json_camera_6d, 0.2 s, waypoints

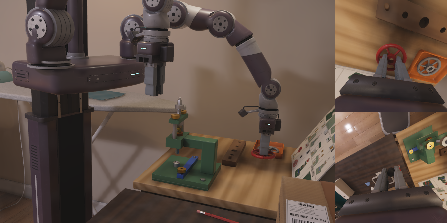R -35 -57 897, -5 97 24, 57 -17 80, 21. L 342 137 1221, -4 97 24, 23 -22 95, 24. Base. Camera 469, 4 -97 -24
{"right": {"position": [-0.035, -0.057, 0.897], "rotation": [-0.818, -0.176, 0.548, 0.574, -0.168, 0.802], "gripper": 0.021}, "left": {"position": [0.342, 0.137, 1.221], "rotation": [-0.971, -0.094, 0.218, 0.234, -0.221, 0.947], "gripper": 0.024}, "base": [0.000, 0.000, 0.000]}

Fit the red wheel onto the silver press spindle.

{"right": {"position": [-0.035, -0.057, 0.897], "rotation": [-0.818, -0.174, 0.548, 0.573, -0.169, 0.802], "gripper": 0.000}, "left": {"position": [0.313, 0.097, 1.201], "rotation": [-0.969, -0.104, 0.225, 0.243, -0.221, 0.945], "gripper": 0.000}, "base": [0.000, 0.000, 0.000]}
